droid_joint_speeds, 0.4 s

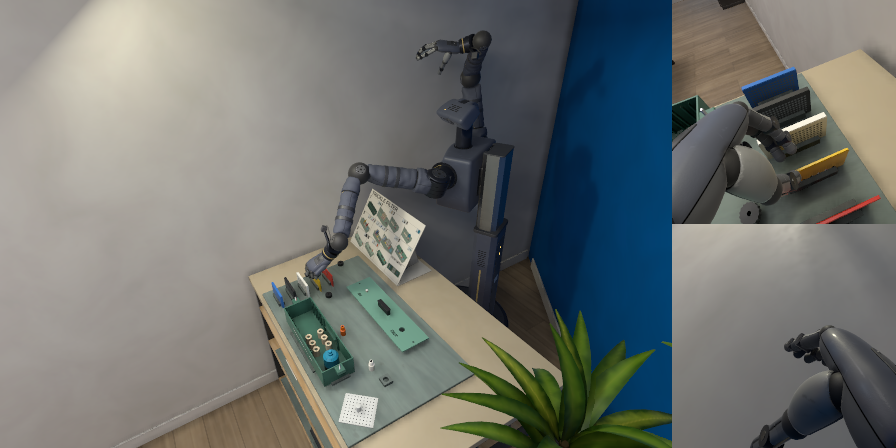R joints 163 12 -54 73 88 -104 36, 222 9 826, 68 7 -73, 59 54 60, 96, tips 15 -12 123, 21 106 124, 4 106 125, -13 107 122, -28 104 102. L joints 109 34 120 87 -63 -53 -67, 386 708 107, 33 -24 -91, -44 -90 7, 17, tips 15 -31 125, 24 -63 125, 6 -62 125, -10 -40 66, -21 -39 60. Torso joints 694. Base. Camera -627 1666 1219, 56 -63 -53, -78 -62 -10

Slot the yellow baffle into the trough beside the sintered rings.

[0.00, 0.00, 0.00, 0.00, 0.00, 0.00, 0.00, 0.00, 0.000, 0.000, 0.000, 0.000, 0.000, 0.000, 0.000, 0.000, 0.000, 0.000, 0.000, 0.000, 0.000, 0.000, 0.000, -0.01, 0.02, 0.03, 0.00, 0.02, -0.02, -0.02, 0.83, 0.000, 0.000, 0.000, 0.000, 0.000, 0.000, 0.000, 0.000, 0.000, 0.000, 0.000, 0.000, 0.000, 0.000, 0.000, 0.000, 0.000, 0.000, 0.000]
